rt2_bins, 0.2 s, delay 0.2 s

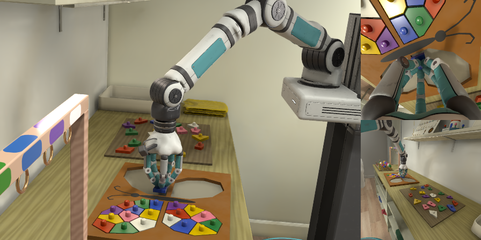R 567 432 811, 0 -1 -100, 15 -99 1, 8, tips 0 -13 146, 11 -4 147, 6 9 146, -7 9 147, -12 -4 146. Base. Camera 493 1521 1313, 3 -96 -28, -100 -5 7

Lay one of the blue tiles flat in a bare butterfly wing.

0 128 128 124 128 128 128 255 128 128 128 128 128 128 128 128 128 128 128 128 128 128 128 128 128 128
